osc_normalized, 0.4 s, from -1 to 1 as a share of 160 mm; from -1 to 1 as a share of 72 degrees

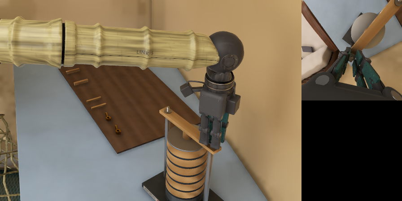R 886 -536 297, 0 0 -100, 57 82 0, 17. Base. Camera 693 -1276 942, 5 81 -58, 100 -6 0

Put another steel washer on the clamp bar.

[-0.005, 0.000, -0.052, 0.000, 0.000, 0.000, 0.44, 0.000, 0.000, 0.000]
